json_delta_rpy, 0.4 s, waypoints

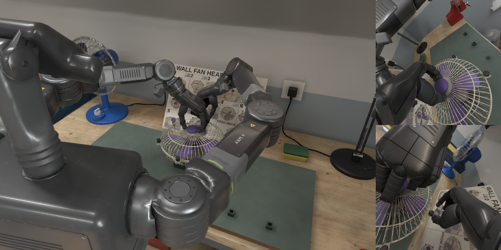R 613 -184 167, 1 4 -100, 21 98 4, 13, tips 15 27 124, 15 66 126, 7 44 75, -9 40 66, -21 39 60. L 493 -158 181, 1 0 -100, 4 100 0, 39, tips 15 -18 124, 24 -73 126, 6 -72 125, -10 -43 56, -22 -41 51. Base. Camera -286 -301 714, 82 17 -55, 20 -98 -1

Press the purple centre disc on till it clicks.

{"right": {"position": {"x": -0.1, "y": -0.6, "z": -0.1}, "rotation": {"roll": -0.2, "pitch": -0.1, "yaw": 0.0}, "thumb": {"thumb_x": 0.1, "thumb_y": -0.1, "thumb_z": 0.0}, "index": {"index_x": -0.3, "index_y": -0.6, "index_z": -0.1}, "middle": {"middle_x": 0.0, "middle_y": 0.1, "middle_z": 0.2}, "ring": {"ring_x": -0.1, "ring_y": -0.7, "ring_z": -0.6}, "little": {"little_x": 0.2, "little_y": 0.0, "little_z": 0.0}}, "left": {"position": {"x": 0.1, "y": 0.2, "z": -0.8}, "rotation": {"roll": -0.4, "pitch": 0.4, "yaw": 0.2}, "grip": 0.52, "thumb": {"thumb_x": 0.0, "thumb_y": 6.9, "thumb_z": -0.1}, "index": {"index_x": 0.0, "index_y": -7.5, "index_z": 0.0}, "middle": {"middle_x": 0.0, "middle_y": -7.6, "middle_z": -0.3}, "ring": {"ring_x": -0.4, "ring_y": 0.5, "ring_z": 0.0}, "little": {"little_x": 0.9, "little_y": 0.2, "little_z": 1.0}}, "base": {"forward": 0.1, "left": 0.4, "turn_left": 0.0}}
